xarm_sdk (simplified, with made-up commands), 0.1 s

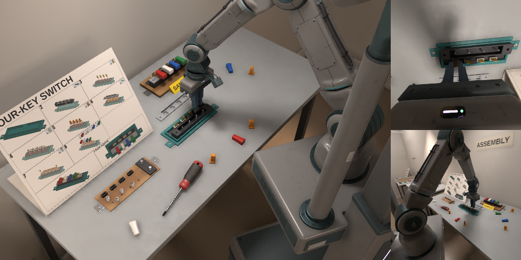R 441 297 51, 0 0 -100, -50 87 0, 11. Base. Camera -538 646 1076, 63 -22 -75, -33 -95 1
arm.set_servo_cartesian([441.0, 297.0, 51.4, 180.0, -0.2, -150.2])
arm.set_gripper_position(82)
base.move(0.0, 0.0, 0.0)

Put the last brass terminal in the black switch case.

arm.set_servo_cartesian([441.0, 297.1, 46.2, 180.0, -0.1, -150.2])
arm.set_gripper_position(0)
base.move(0.1, 0.0, 0.0)
